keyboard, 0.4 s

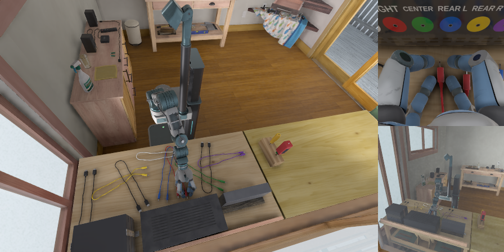R 53 1055 256, 16 72 -68, -81 49 33, 35, tips 0 -28 158, 28 0 158, 0 26 157, -26 0 157. Base. Camera 1083, 5 82 57, 100 -7 0

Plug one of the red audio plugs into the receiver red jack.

> x15 thumb 0 8 -1 index -8 0 -1 middle 0 -8 -1 ring 8 0 -1
